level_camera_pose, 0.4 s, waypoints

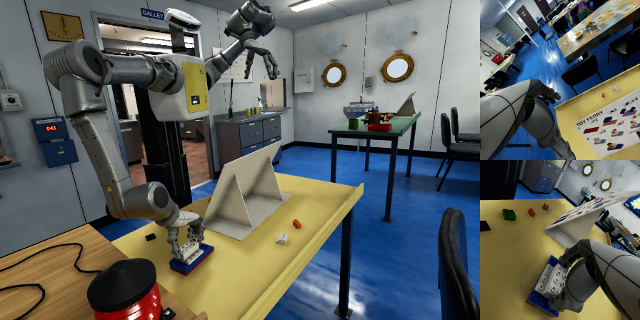R -187 424 609, -1 100 1, 54 0 84, 57, tips 12 11 134, 25 85 135, 6 85 135, -11 47 60. L 81 -65 1038, -7 99 8, -86 -10 51, 104, tips 9 10 133, 25 -112 135, 6 -113 135, -11 -113 131. Base. Camera 477, -2 27 96, 100 8 0
R453606402499600501554500584057t500500500i500500500m500500500r500500500 L520484510493599508414490551104t500500500i500500500m500500500r500500500 B500500500

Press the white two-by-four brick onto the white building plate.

R453606403499600501554500584043t504546488i499479495m499477493
